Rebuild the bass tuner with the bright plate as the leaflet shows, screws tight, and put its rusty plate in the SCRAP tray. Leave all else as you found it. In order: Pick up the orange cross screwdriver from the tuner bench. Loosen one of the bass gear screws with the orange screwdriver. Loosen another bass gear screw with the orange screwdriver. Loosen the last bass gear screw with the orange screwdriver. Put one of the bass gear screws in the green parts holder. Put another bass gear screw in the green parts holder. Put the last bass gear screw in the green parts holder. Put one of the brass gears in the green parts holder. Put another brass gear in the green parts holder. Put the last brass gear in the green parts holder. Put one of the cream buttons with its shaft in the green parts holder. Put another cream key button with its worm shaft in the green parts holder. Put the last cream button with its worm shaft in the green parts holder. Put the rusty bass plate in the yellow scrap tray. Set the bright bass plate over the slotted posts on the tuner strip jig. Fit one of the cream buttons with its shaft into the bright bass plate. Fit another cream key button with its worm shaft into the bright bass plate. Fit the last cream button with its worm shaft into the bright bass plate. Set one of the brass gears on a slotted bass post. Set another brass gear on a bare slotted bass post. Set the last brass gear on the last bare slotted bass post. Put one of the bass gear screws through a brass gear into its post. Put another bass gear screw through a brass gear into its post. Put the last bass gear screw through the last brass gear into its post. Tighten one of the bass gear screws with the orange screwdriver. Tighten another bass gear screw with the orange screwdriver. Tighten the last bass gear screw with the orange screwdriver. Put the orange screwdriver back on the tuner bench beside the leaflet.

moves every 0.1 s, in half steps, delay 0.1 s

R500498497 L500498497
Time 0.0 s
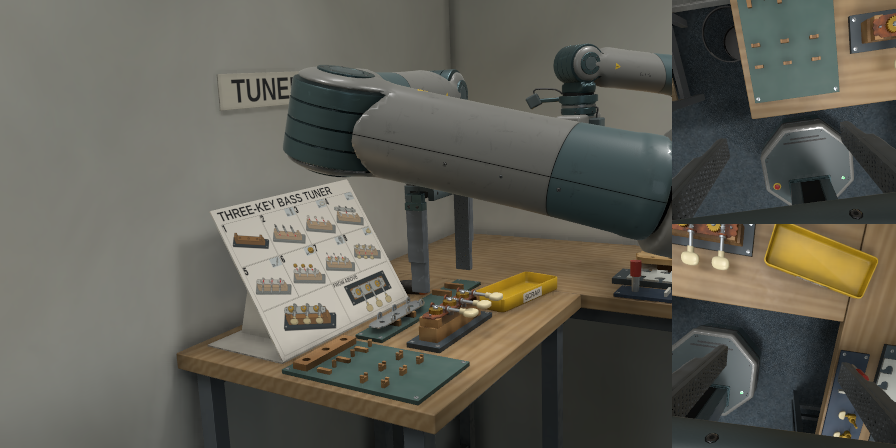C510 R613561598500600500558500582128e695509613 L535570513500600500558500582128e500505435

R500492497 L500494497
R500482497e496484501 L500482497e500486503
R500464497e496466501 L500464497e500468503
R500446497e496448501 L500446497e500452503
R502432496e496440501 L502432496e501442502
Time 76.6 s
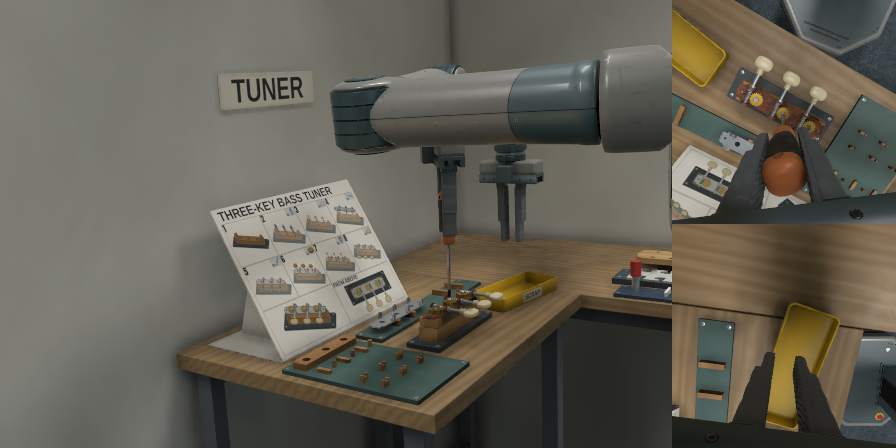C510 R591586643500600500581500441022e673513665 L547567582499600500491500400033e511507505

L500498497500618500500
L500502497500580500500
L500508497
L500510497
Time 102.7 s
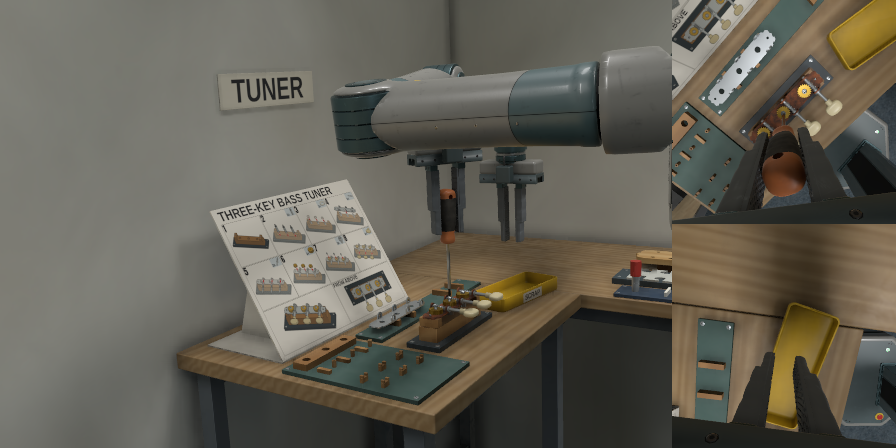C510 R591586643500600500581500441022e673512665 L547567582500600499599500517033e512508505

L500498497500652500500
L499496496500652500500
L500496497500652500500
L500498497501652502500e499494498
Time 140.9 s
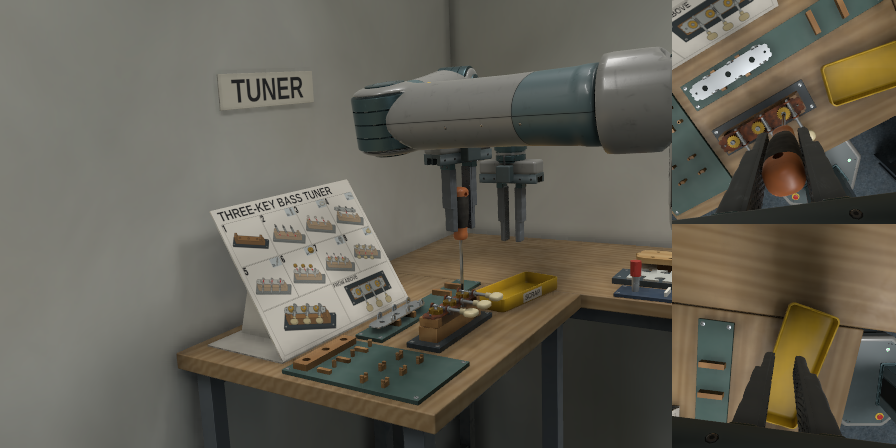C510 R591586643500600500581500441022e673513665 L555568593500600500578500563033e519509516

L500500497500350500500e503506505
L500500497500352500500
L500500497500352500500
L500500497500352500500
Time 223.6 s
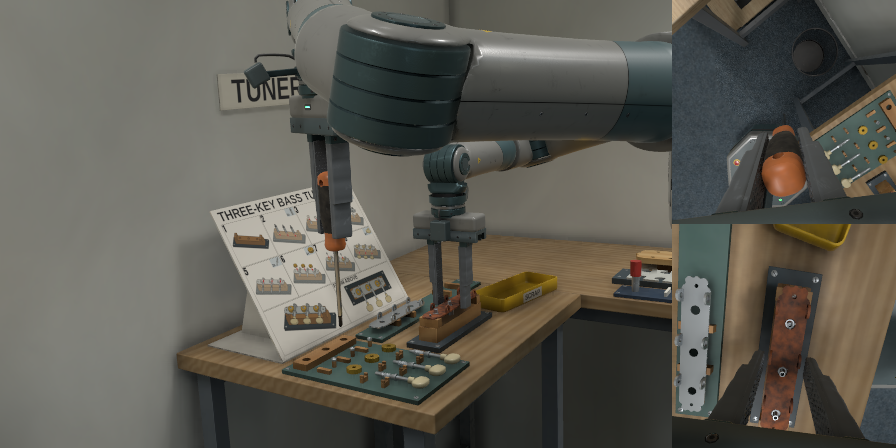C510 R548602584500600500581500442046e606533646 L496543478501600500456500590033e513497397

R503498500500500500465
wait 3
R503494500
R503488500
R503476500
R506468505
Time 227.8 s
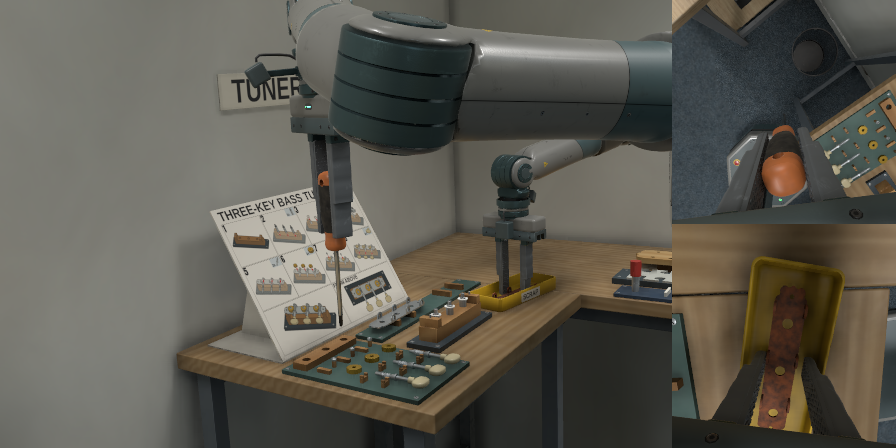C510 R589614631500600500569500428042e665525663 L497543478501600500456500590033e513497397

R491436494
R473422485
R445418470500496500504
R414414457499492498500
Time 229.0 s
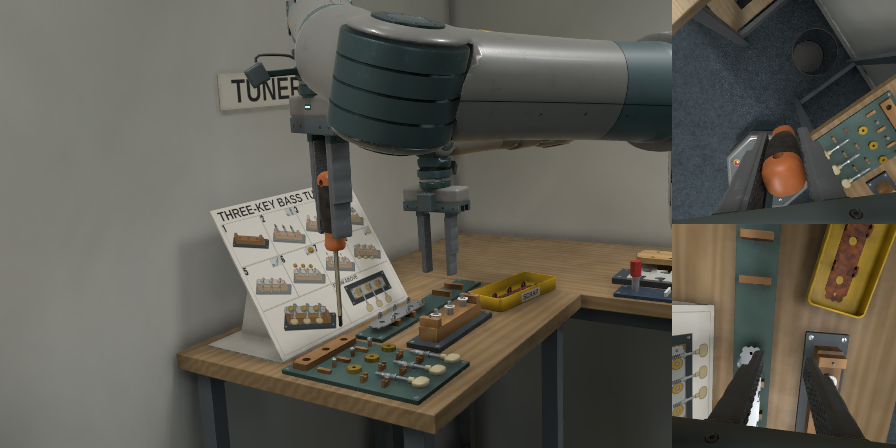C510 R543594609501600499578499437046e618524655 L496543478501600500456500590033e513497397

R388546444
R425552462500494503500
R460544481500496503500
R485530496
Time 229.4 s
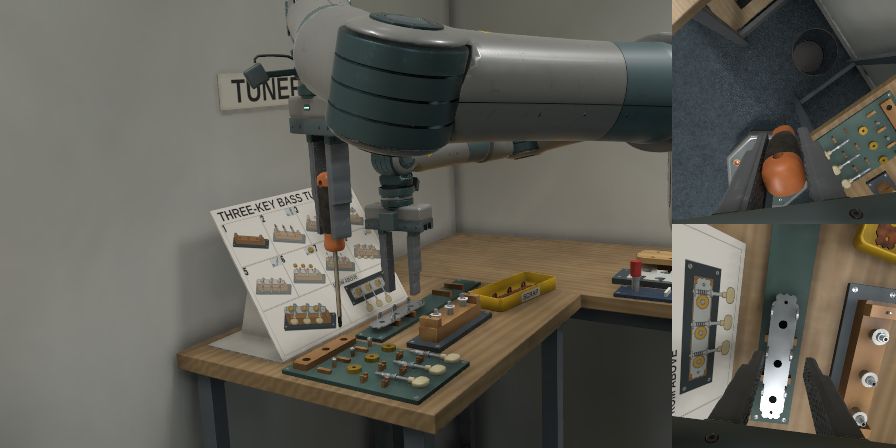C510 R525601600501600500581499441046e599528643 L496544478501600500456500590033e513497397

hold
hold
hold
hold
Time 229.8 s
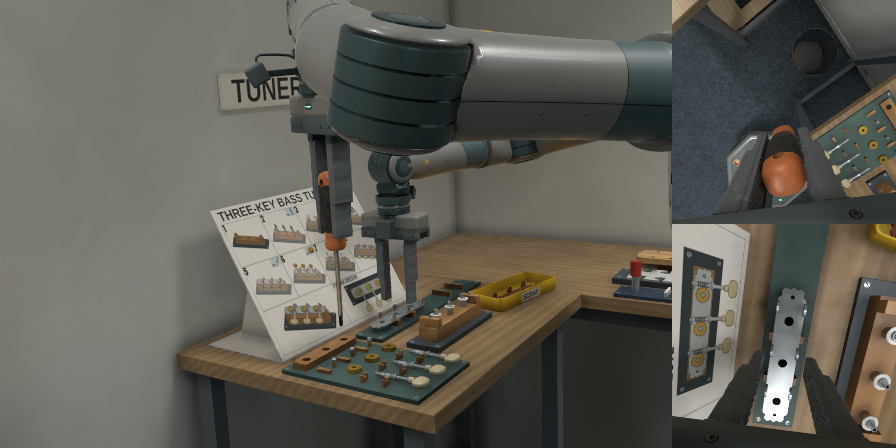C510 R524603600500600500581499442046e598530642 L497543478501600500456500590033e513497397

R503516500
R503530500
R503538500
R502532499
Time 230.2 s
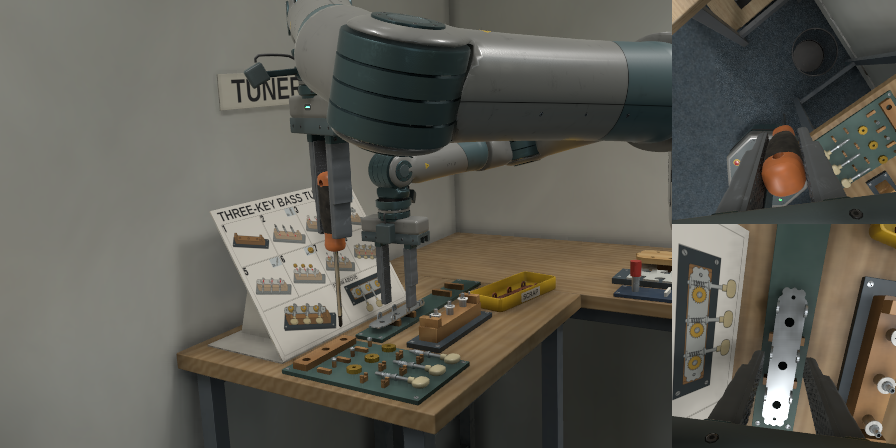C510 R524606600500600500581500442046e598531642 L496543478501600500456500590033e513497397

R502520499
R502512499
R503506500
hold
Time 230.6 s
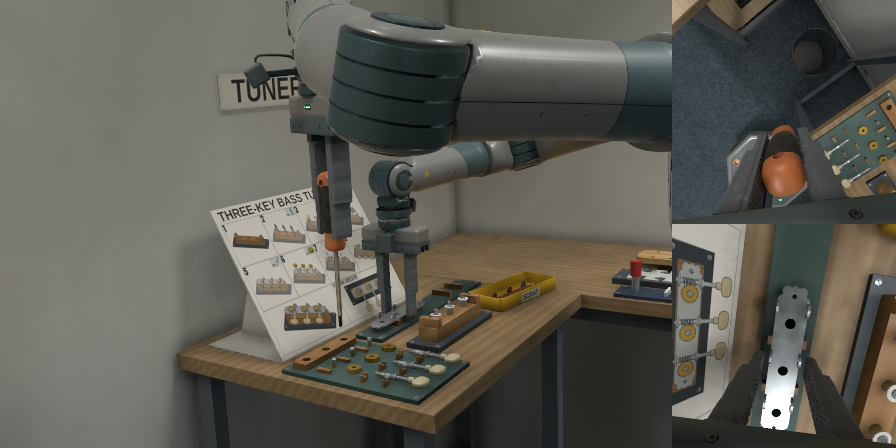C510 R524610600500600500581500442046e598533641 L496543478501600500456500590033e513497397

hold
R503498500500500500460
R503498500500500500460
R503498500500500500467
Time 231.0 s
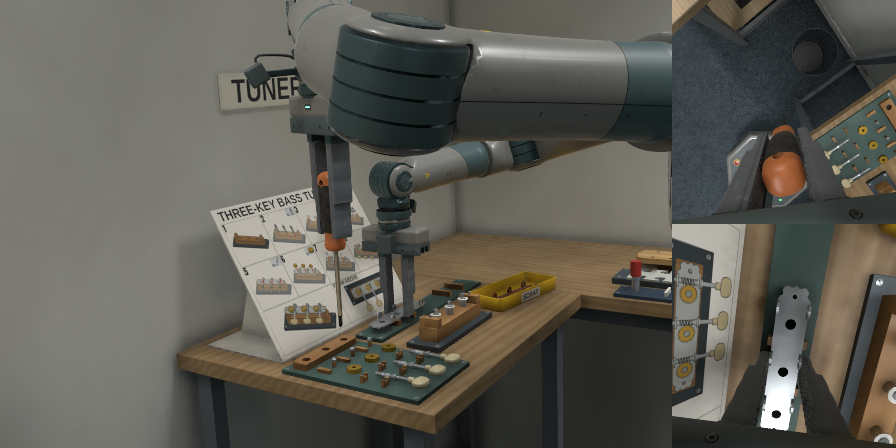C510 R524610600500600500581500442033e598534641 L496543478501600500456500590033e513497397

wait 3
R504470499
R511444495
R537422476
R571420455
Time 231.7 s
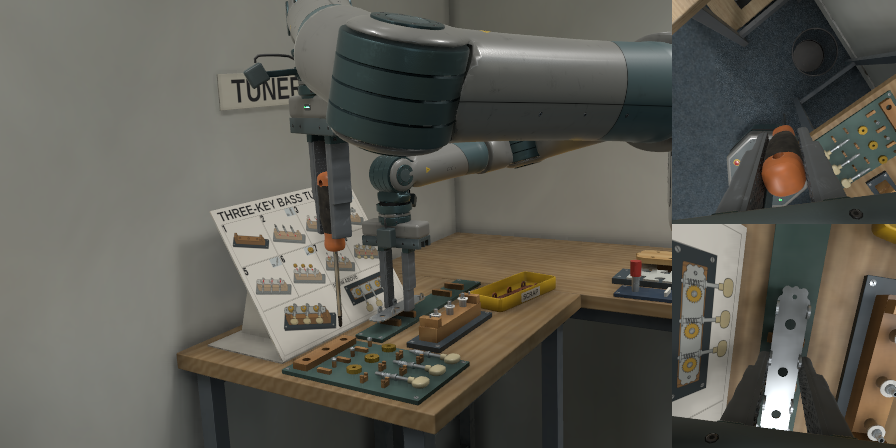C510 R525606599500600500581500442034e598532641 L496543478501600500456500590033e513497397

R602444434
R618468425e530494523
R608490432
R585498448
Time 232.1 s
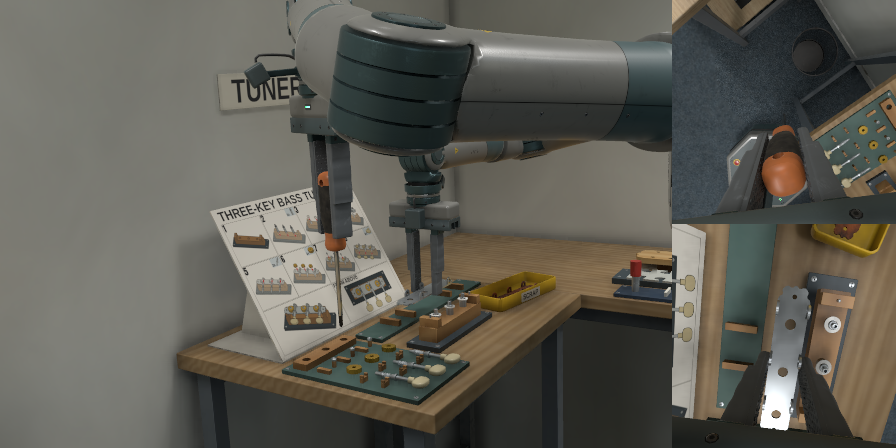C510 R540597589499600500581501442034e603529645 L497543478501600500456500590033e513497397

R553500468
hold
hold
hold
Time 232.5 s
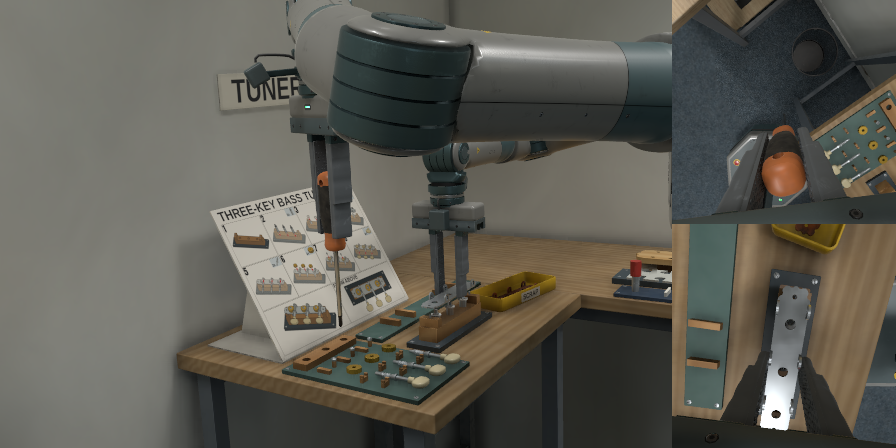C510 R548597584500600500581500442034e605529647 L496543478501600500456500590033e513497397

hold
R503506500
R503514500
R503518500
R503516500
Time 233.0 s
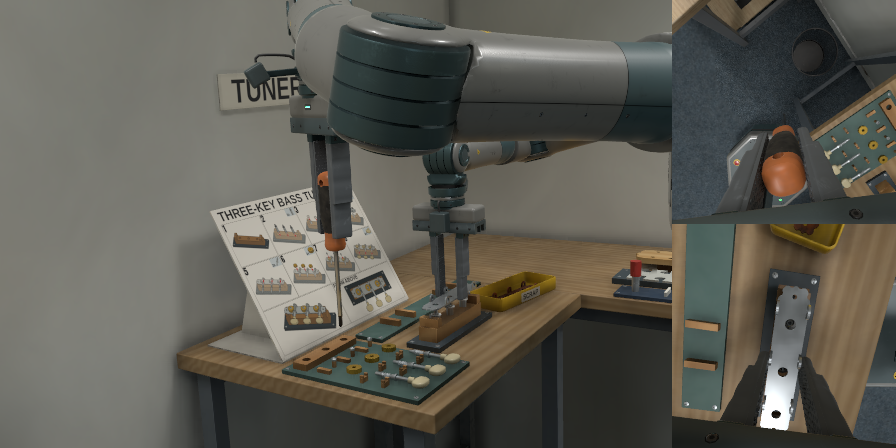C510 R548599584500600500581500442034e605530647 L496543478501600500456500590033e513497397

R503512500
R503510500
R503508500501500502500
R503506500
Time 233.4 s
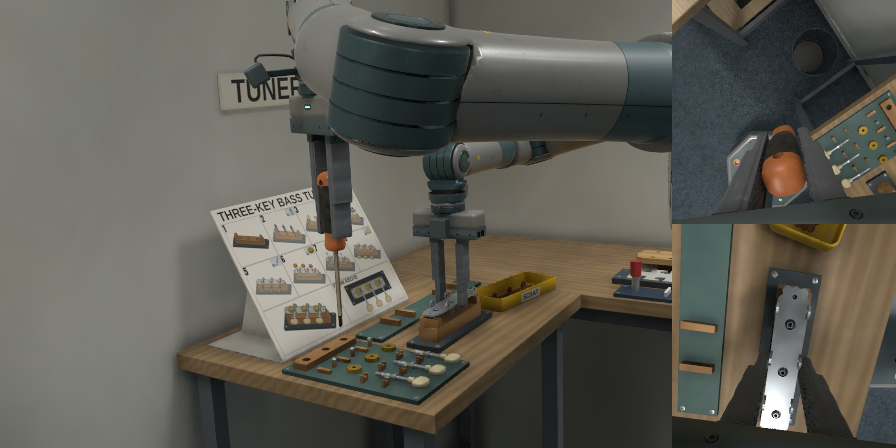C510 R548601584500600500581499442034e605532646 L496543478501600500456500590033e513497397

R503504500
R502504499
hold
hold
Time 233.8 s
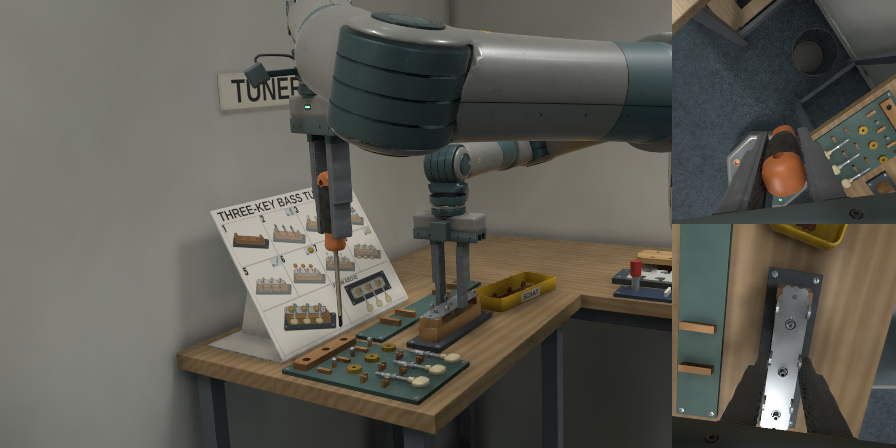C510 R548602584500600500581500442034e606532646 L496543478501600500456500590033e513497397

hold
hold
R503500500500500500512
hold
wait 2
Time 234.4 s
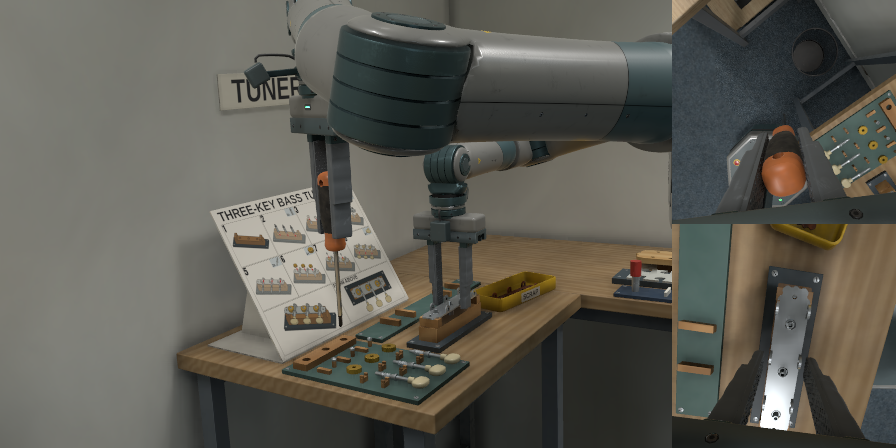C510 R548603584500600500581500442046e605532646 L496543478501600500456500590033e513497397

R503496500
R503488500
R503476498500498500500
R499458484500488500500
R491448462500472500476
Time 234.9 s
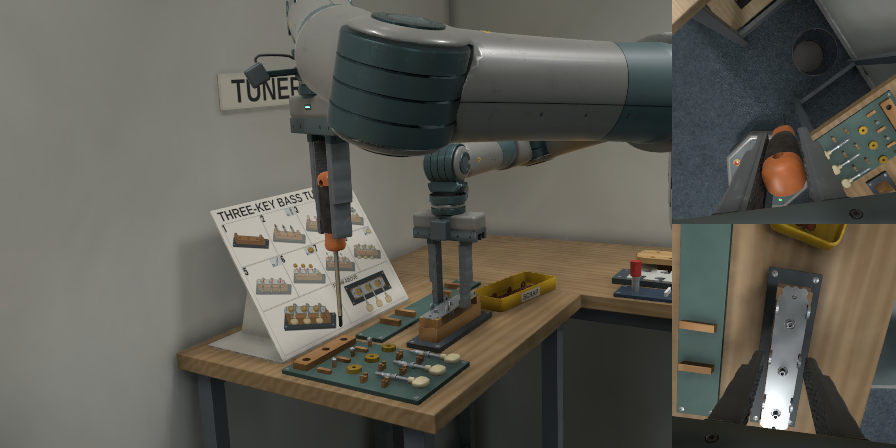C510 R548601584500600500581500442046e605532646 L496543478501600500456500590033e513497397

R480456433500438500500
R474474411500404500500
R468488395500378500500
R468496388500366500500
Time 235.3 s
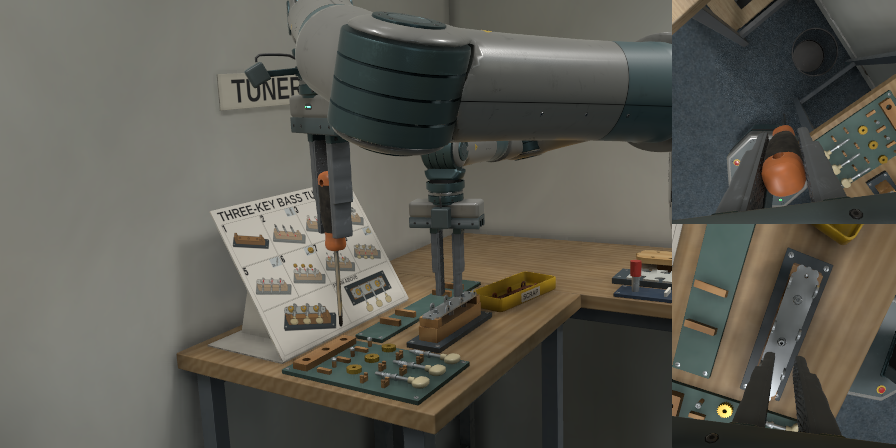C510 R545595575500600500594500466022e597528642 L497543478501600500456500590033e513497397

R469498385498364501500
R470506387497366500500
R473530395497374500500
R475556408500390500500
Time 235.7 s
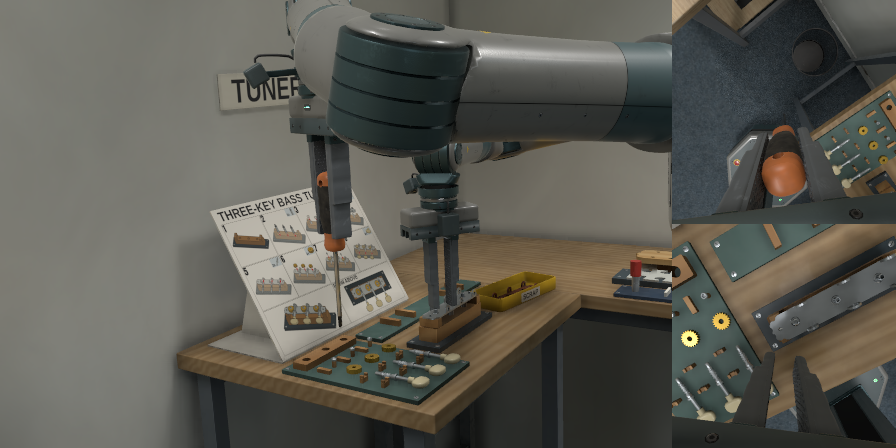C510 R540595557500600500592500540022e583526630 L496543478501600500456500590033e513497397

R483570434500422500500
R491566460498454501500
R497544482498480501500
hold
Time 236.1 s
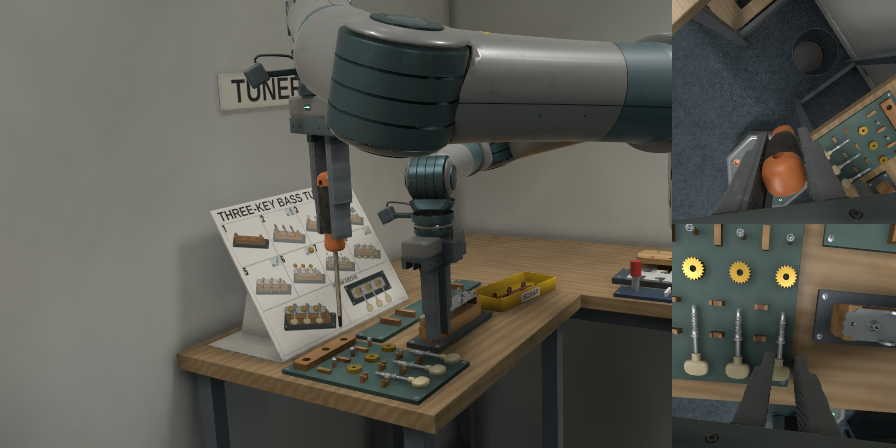C510 R536604544501600500561499579022e576530619 L496544478501600500456500590033e513497397

hold
hold
hold
R501512502
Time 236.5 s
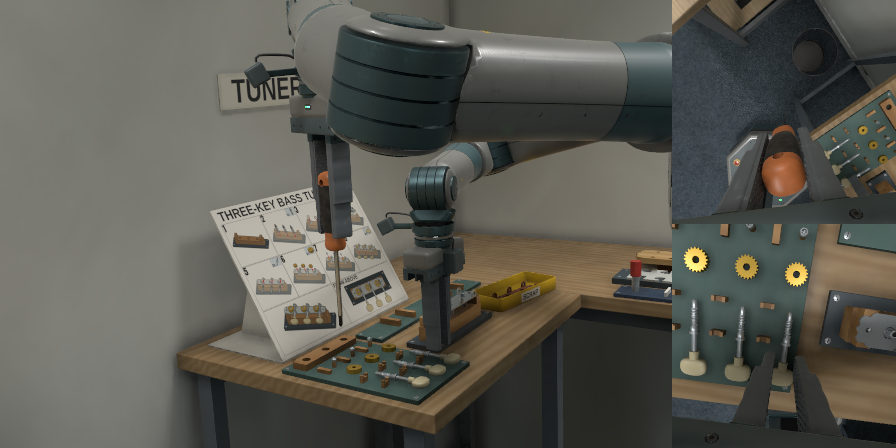C510 R536607543500600500559500581022e576532618 L497543478501600500456500590033e513497397

R501524502
R502530503500498500500
R503524500
R503516500
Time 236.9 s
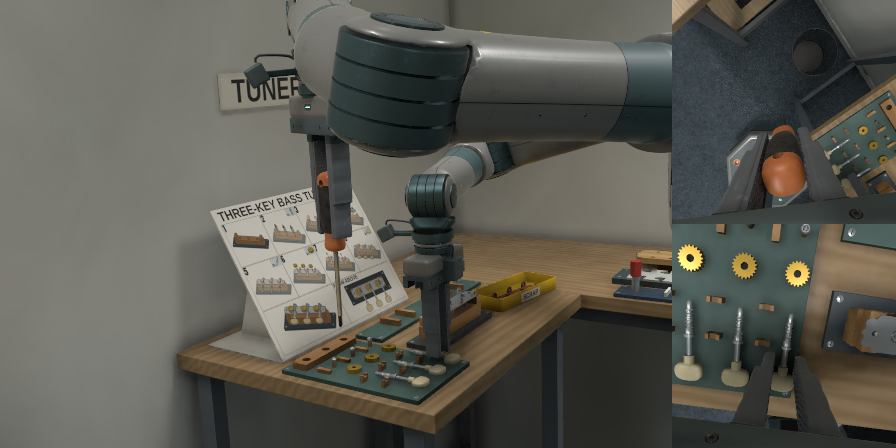C510 R536611544501600500558500581022e576534618 L496543478501600500456500590033e513497397

R503510500
hold
hold
hold
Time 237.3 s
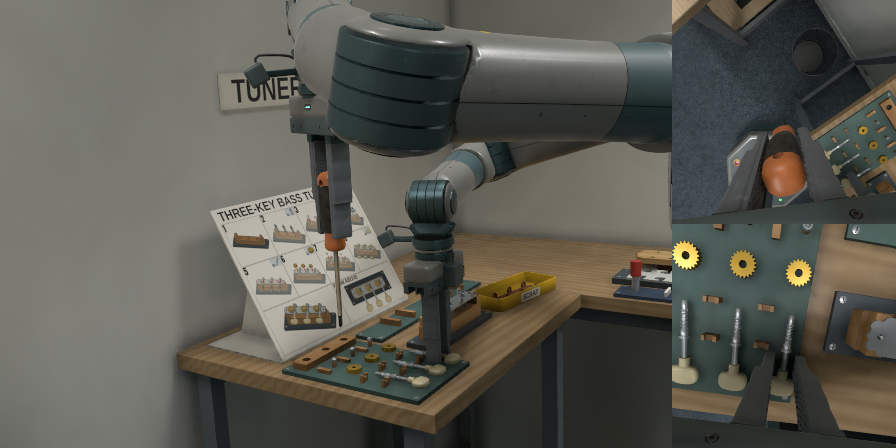C510 R536613544501600500558500582022e576535617 L496543478501600500456500590033e513497397

R503498500501500502478
hold
hold
hold
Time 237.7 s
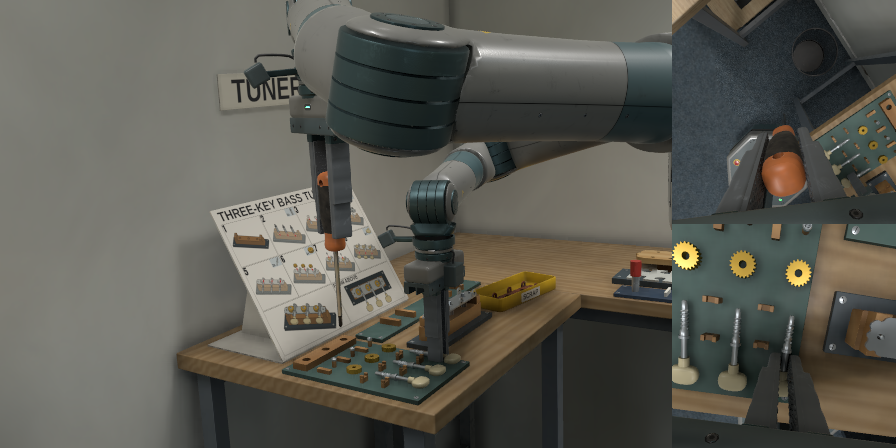C510 R536613544500600500558500582010e576535617 L496543478501600500456500590033e513497397

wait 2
R503486500
R506472501
R518454505
R537442511
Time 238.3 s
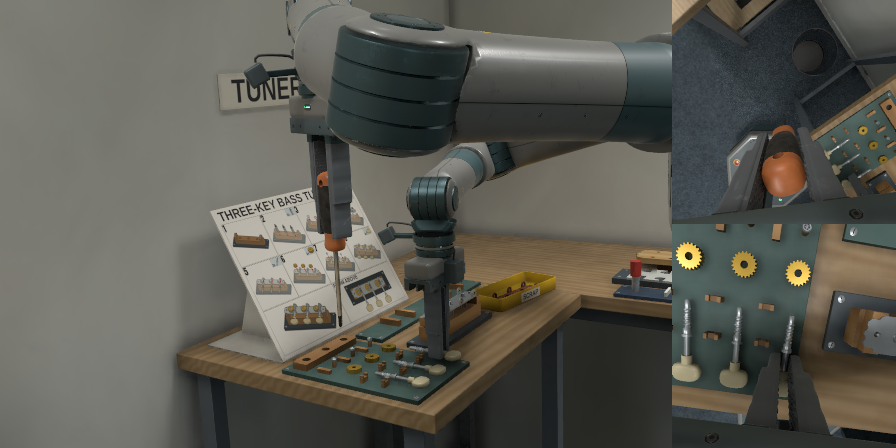C510 R536611543500600500558500582010e576534618 L496543478501600500456500590033e513497397

R568444531
R595452556499500498500
R607470587e578478594
R605484612e600478608
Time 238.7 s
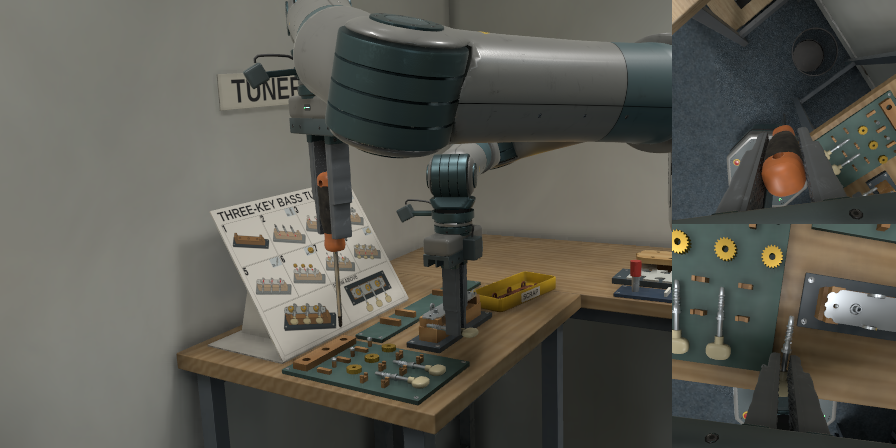C510 R546602549499600500558500582010e580530624 L496544478501600500456500590033e513497397

R601494627
R599498631
R592498626
R584498614
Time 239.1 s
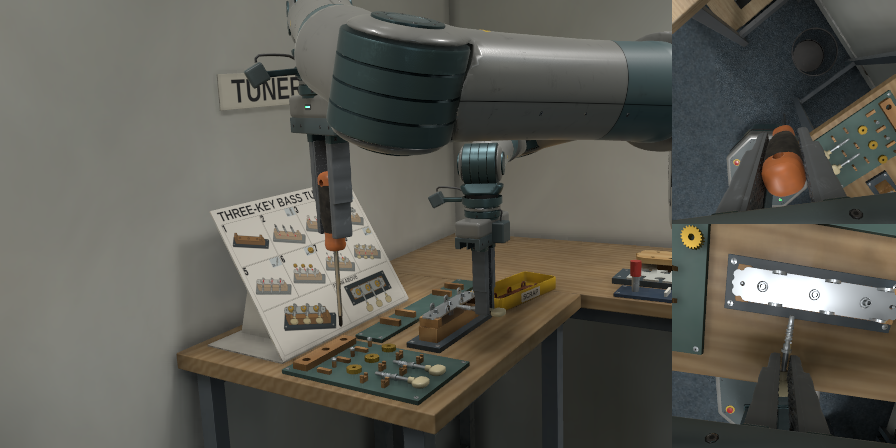C510 R562601569500600500558501582010e597526642 L496543478501600500456500590033e513496397

R568498591
R551500567
R530500540
hold
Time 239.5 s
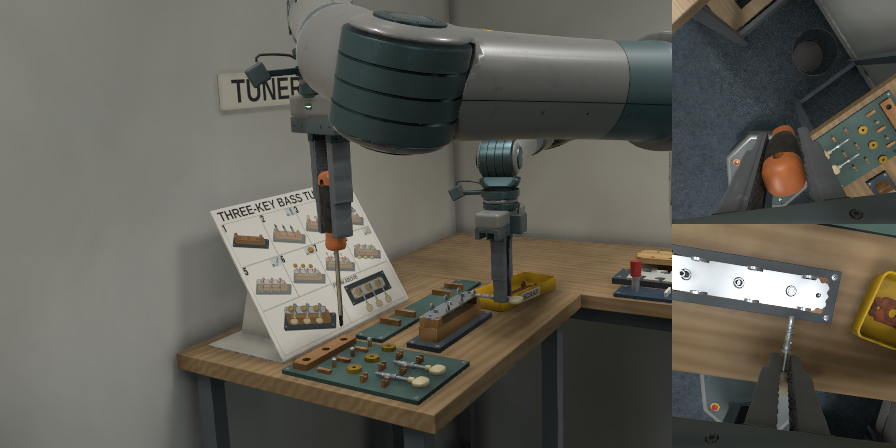C510 R573601583500600500558500582010e616524654 L497543478501600500456500590033e513497397

hold
hold
hold
hold
R495498506
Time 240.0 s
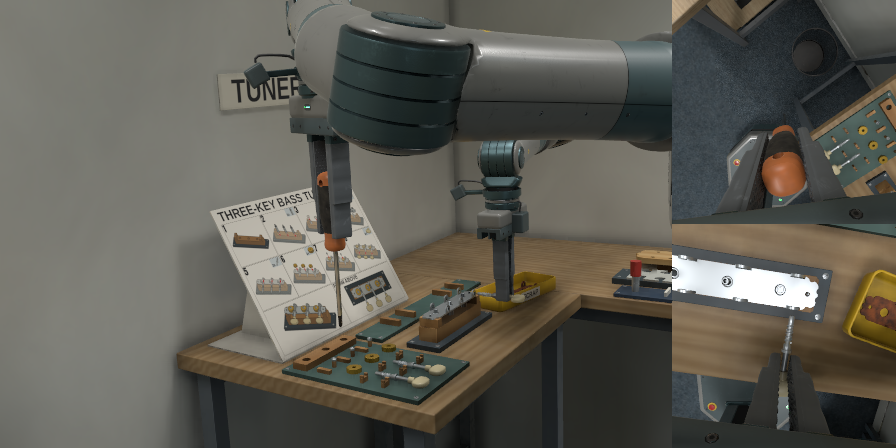C510 R574601585500600500558500582010e619524655 L496543478501600500456500590033e513497397

R486498512
R478498518
R475498520
R475498520
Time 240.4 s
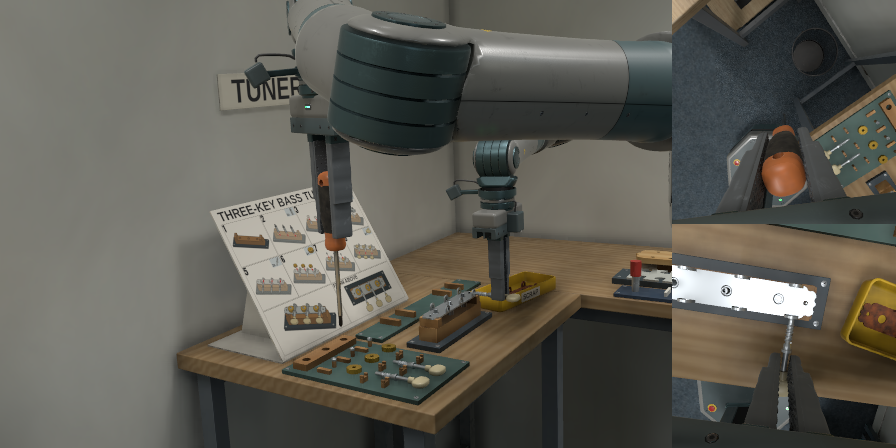C510 R571601586500600500558500582010e619523655 L497543478501600500456500590033e513497397

R477498519
R478498518
R481498515
R485498513
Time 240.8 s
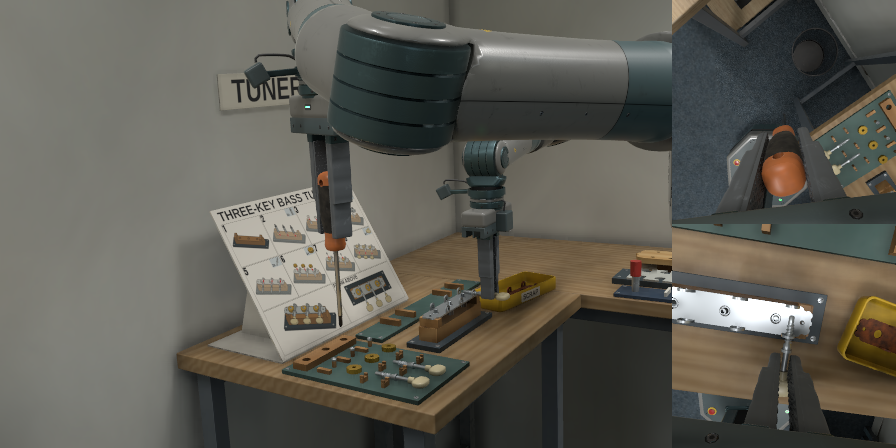C510 R567601589501600500558500582010e619523656 L497543478501600500456500590033e513497397

R486498512
R491498508501500502500
hold
hold
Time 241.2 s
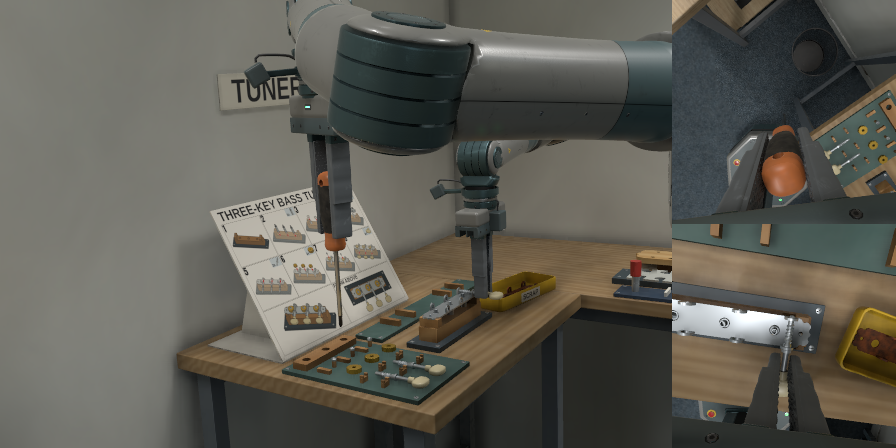C510 R565601591500600500558500582010e619522655 L496543478501600500456500590033e513497397

hold
R503498500500502500512
hold
hold
hold
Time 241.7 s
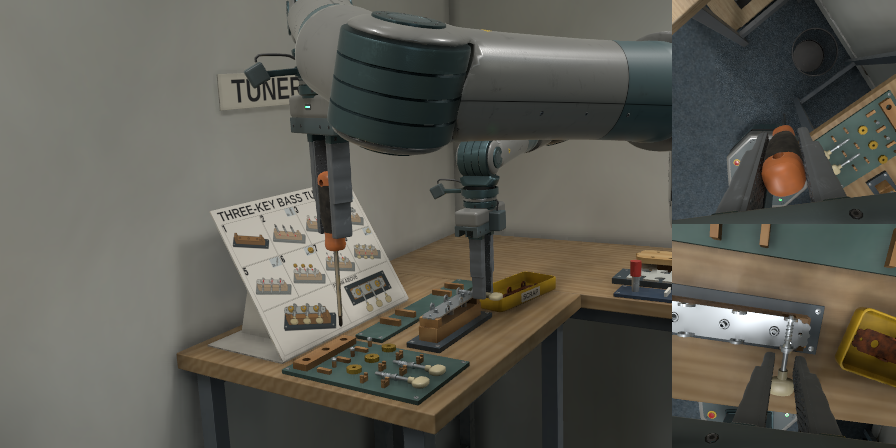C510 R564601591500600500558500581022e619522655 L497543478501600500456500590033e513497397

R502498499
R502488499e496488501
R499478496
R490464482
R477460460
